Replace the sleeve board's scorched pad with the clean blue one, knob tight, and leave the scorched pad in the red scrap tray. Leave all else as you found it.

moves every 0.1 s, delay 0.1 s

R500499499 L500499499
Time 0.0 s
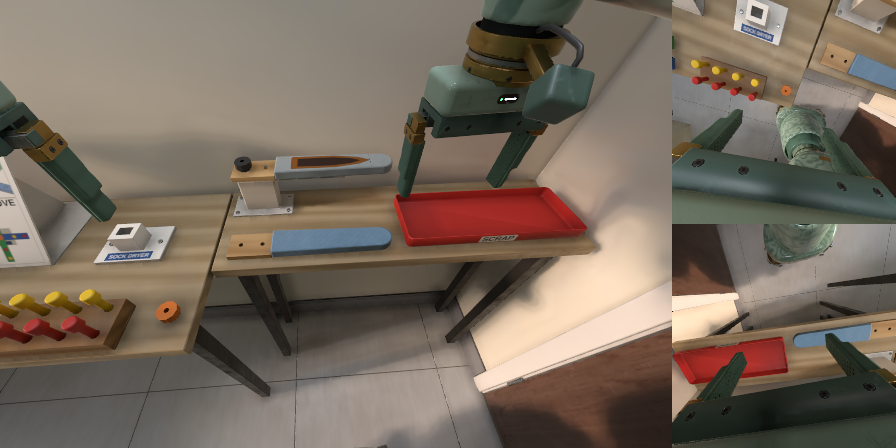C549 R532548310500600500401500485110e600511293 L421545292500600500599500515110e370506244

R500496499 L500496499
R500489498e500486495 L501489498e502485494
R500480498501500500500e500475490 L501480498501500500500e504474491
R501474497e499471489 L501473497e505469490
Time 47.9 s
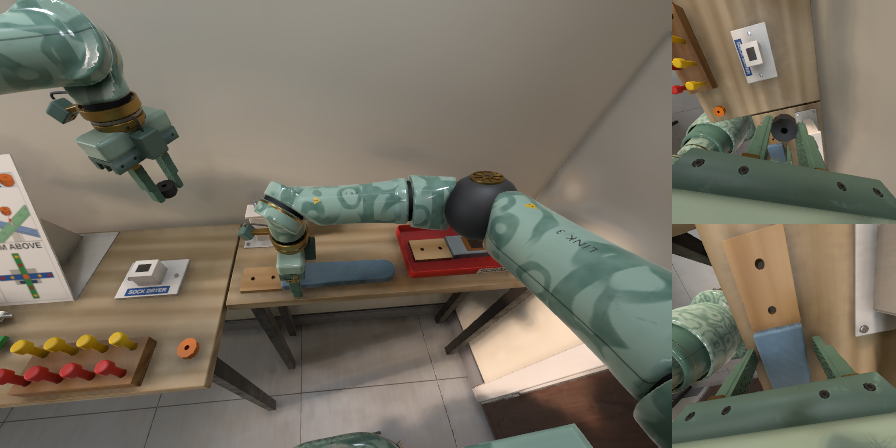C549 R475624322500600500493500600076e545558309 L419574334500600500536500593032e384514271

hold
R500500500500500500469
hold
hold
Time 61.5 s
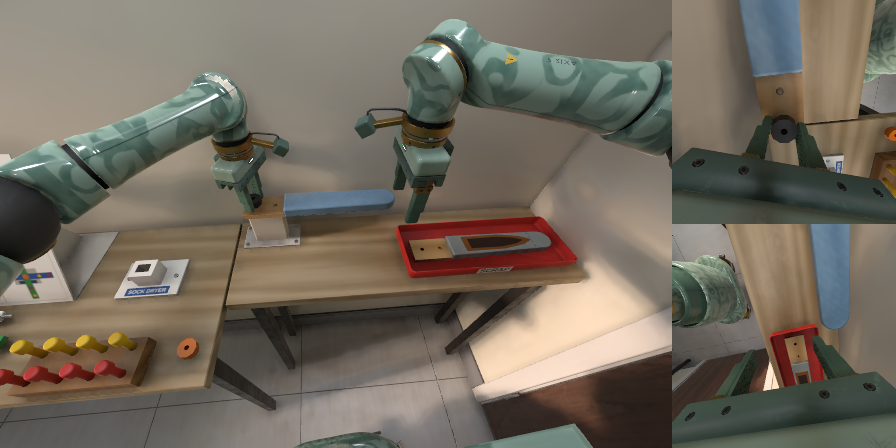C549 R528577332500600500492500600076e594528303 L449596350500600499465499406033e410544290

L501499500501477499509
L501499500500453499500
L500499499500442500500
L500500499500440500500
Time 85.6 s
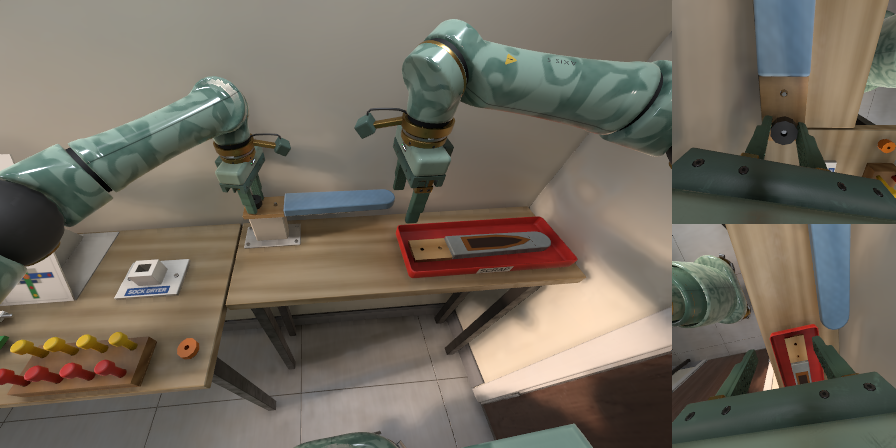C549 R528577332500600500492500600076e594528303 L450598350501600499477499403034e410545290

hold
hold
hold
hold
L500500500500498500517
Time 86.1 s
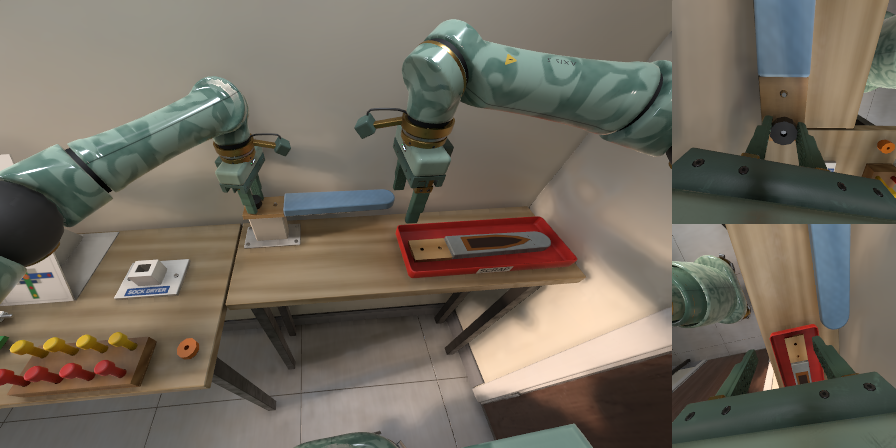C549 R528577332500600500492500600076e594528303 L450598350500600499487499401033e410545290

hold
hold
L500499499
hold
L500492499
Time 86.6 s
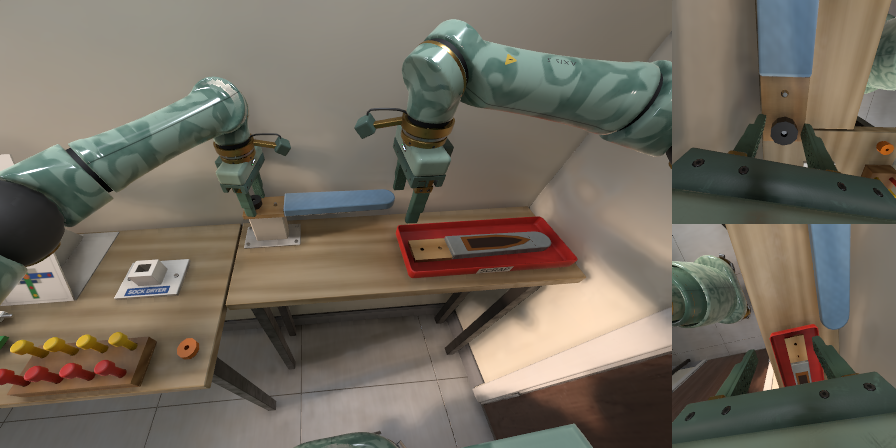C549 R528577332500600500492500600076e594528303 L450598350500600499488499401050e410545290

L500484499
L498474497
L496467493
L490466482
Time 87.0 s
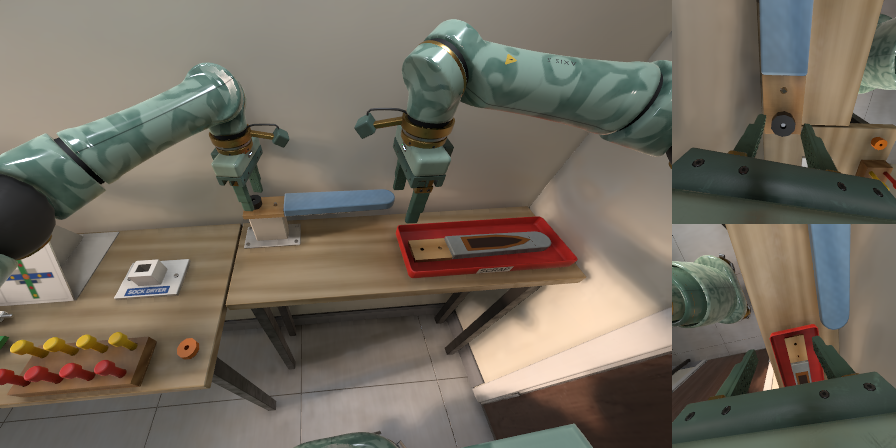C549 R528577332500600500492500600076e594528303 L449589349500600500488500401050e408539290

L484471471
L479475464
L479478463499501501500
L483483470
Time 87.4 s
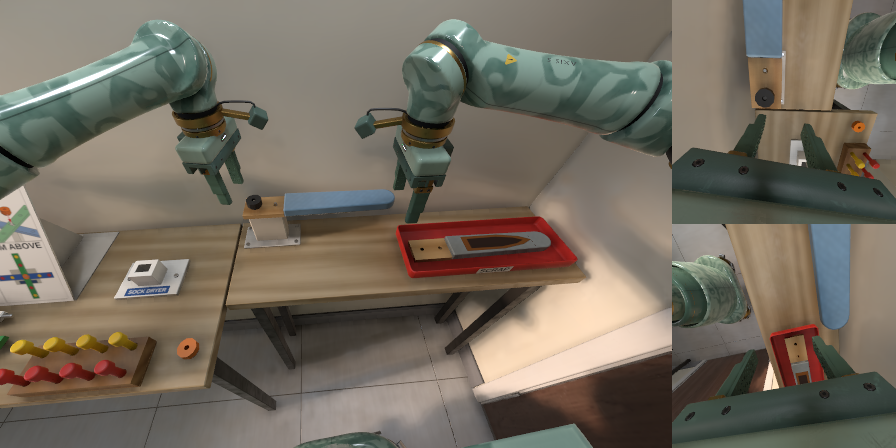C549 R528577332500600500492500600076e594528303 L442577337500600501488501401050e393532282

L489488479499500500500
L494494489
L498498496
hold
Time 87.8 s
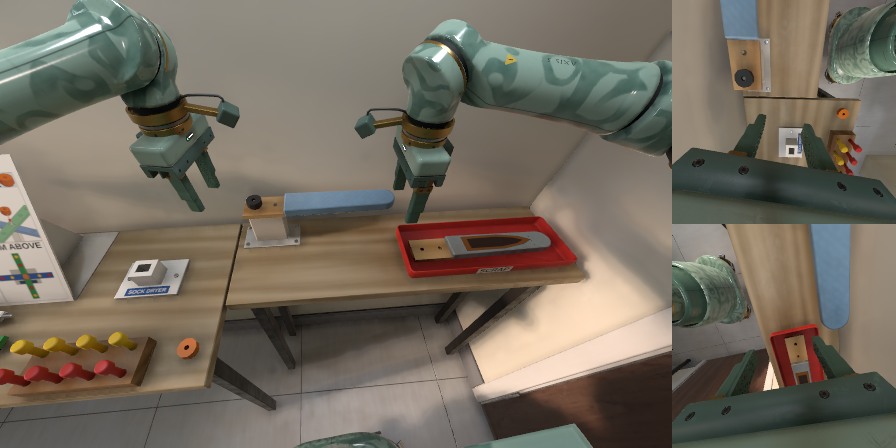C549 R528577332500600500492500600076e594528303 L438573330500600500488500401050e389529279

hold
hold
hold
hold
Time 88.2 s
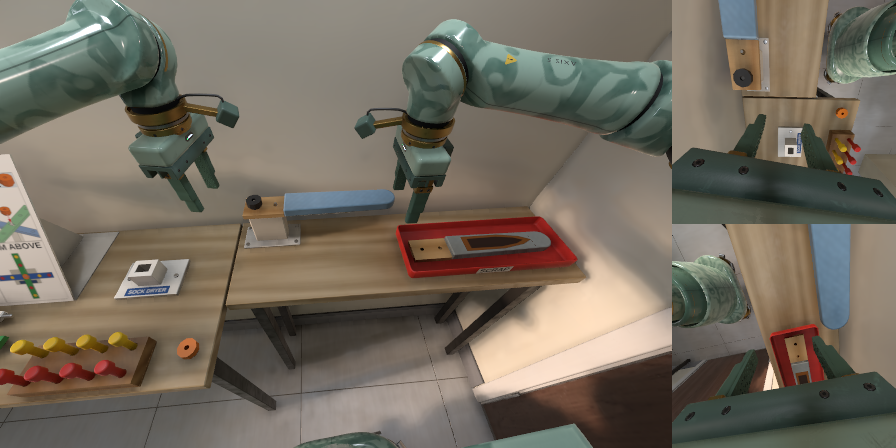C549 R528577332500600500492500600076e594528303 L438573330500600500488500401050e389529279

hold
hold
hold
hold
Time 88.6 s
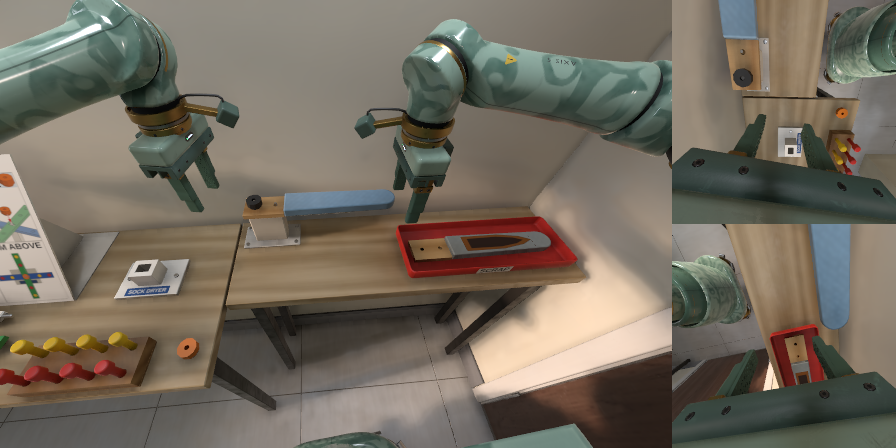C549 R528577332500600500492500600076e594528303 L438573330500600500488500401050e389529279

hold
hold
hold
hold
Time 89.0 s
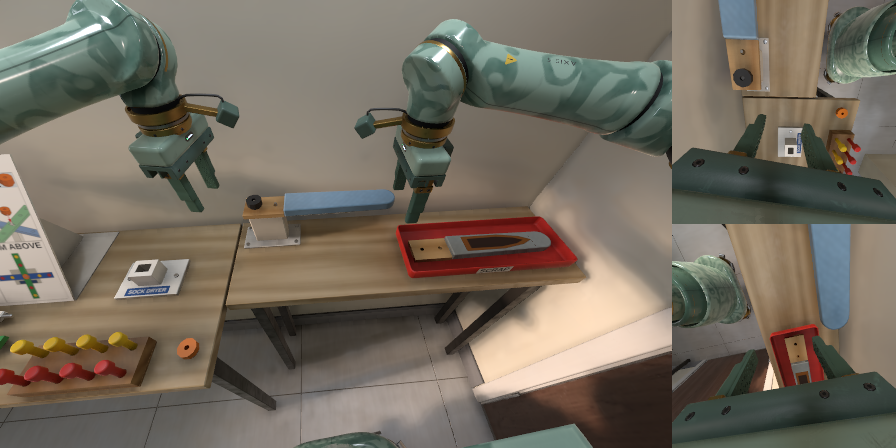C549 R528577332500600500492500600076e594528303 L438573330500600500488500401050e389529279

done
